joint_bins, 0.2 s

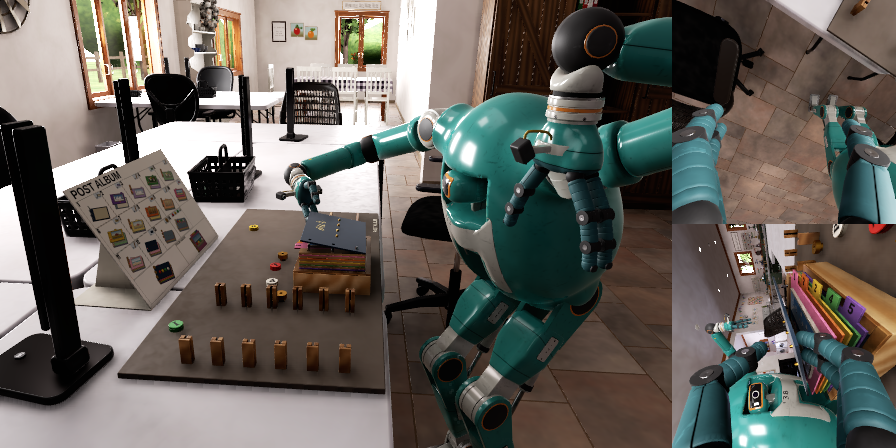R joints 26 73 -12 99 -26 67 -92, 427 -231 886, 4 99 -14, -6 -14 -99, 34, tips 0 -27 145, 12 20 145, -12 27 147. L joints 85 129 -42 120 -56 96 -66, 319 424 1053, 0 0 -100, 0 -100 0, 126, tips 0 75 145, 12 -74 147, -12 -74 147. Torso joints 394. Base. Camera 776 847 1275, -33 -88 -35, -94 35 1

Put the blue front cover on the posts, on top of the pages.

127 129 129 126 129 130 127 88 128 128 128 128 131 128 128 128 128 128 128 128 128 128 128 128 255 128 128 128 128 128 128 128 128 128 128 128 128 128
